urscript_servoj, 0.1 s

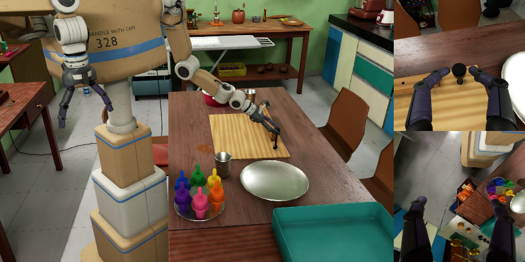R joints 116 43 -101 128 -83 19 84, 309 -268 463, 0 0 -100, 0 100 0, 126, tips 0 -74 146, 0 74 147. L joints -3 11 24 62 6 -15 108, 370 594 112, 59 52 -62, 66 -75 1, 37, tips 0 27 146, 0 -26 147. Torso joints 717. Base. Camera 1178 -628 882, -65 59 -48, 68 74 -2
servoj([2.0275, 0.7526, -1.7692, 2.2406, -1.4571, 0.3315, 1.4748]) # right
rq_move(0) # right
set_thumb([0.000, -0.074, 0.146]) # right
set_index([0.000, 0.074, 0.147]) # right
servoj([-0.0476, 0.1939, 0.4147, 1.0904, 0.1125, -0.2662, 1.8920]) # left
rq_move(181) # left
set_thumb([0.000, 0.027, 0.146]) # left
set_index([0.000, -0.026, 0.147]) # left
set_torso([0.717])
set_base([0.000, 0.000, 0.0000])

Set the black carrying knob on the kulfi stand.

servoj([-0.0414, 0.1950, 0.4141, 1.0729, 0.1123, -0.2565, 1.8916]) # left
rq_move(197) # left
set_thumb([0.000, 0.022, 0.146]) # left
set_index([0.000, -0.021, 0.147]) # left
